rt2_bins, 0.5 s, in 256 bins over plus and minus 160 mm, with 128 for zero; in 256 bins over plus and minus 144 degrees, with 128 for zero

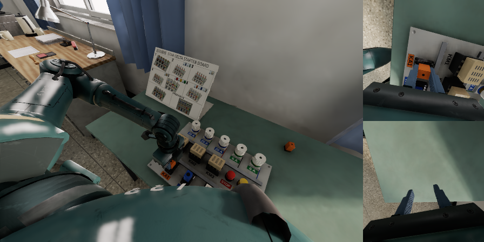R 299 -449 170, 0 1 -100, 100 0 0, 50. L 299 170 60, 1 0 -100, 98 -20 1, 27. Base. Head 25 47. Camera 101 33 549, 62 29 -73, 42 -91 0

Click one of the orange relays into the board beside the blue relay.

0 128 128 128 128 128 128 139 128 128 124 128 128 128 255 128 128 128 128 128
